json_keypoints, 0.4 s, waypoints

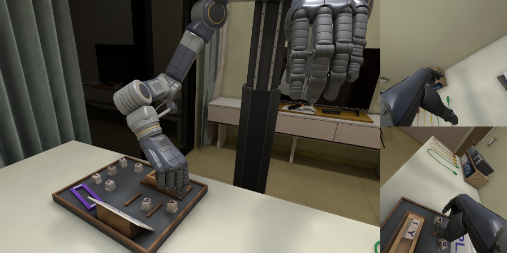R 504 -182 73, 0 0 -100, 40 92 0, 22, tips 15 21 124, 15 73 125, 7 44 74, -10 40 66, -22 39 59. L 583 35 354, 0 0 -100, -100 0 0, 96, tips 15 12 123, 21 -106 124, 4 -106 125, -13 -107 122, -28 -104 102. Base. Camera 910 -11 395, -90 -28 -34, -31 95 2
{"right": {"points": [504.2, -182.2, 193.4, 495.5, -201.5, 73.4, 512.3, -163.1, 73.3], "thumb": [15.0, 21.1, 124.1], "index": [14.9, 72.6, 125.1], "middle": [6.6, 43.6, 74.0], "ring": [-10.1, 40.1, 66.2], "little": [-21.5, 39.5, 59.4]}, "left": {"points": [582.9, 34.6, 473.7, 524.7, 34.9, 353.8, 640.7, 34.9, 353.6], "thumb": [15.0, 12.0, 123.1], "index": [21.1, -105.6, 124.2], "middle": [4.0, -106.2, 125.3], "ring": [-12.6, -106.9, 121.5], "little": [-28.2, -104.4, 102.2]}, "base": [0.0, 0.0, 0.000]}

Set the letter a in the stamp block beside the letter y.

{"right": {"points": [514.0, -177.7, 181.8, 509.0, -197.8, 61.8, 518.3, -157.1, 61.9], "thumb": [14.7, 21.4, 124.1], "index": [14.8, 72.2, 125.1], "middle": [6.6, 43.7, 74.2], "ring": [-10.2, 40.1, 65.9], "little": [-20.9, 39.6, 58.9]}, "left": {"points": [582.8, 34.8, 473.7, 524.6, 34.9, 353.7, 640.6, 34.9, 353.6]}}
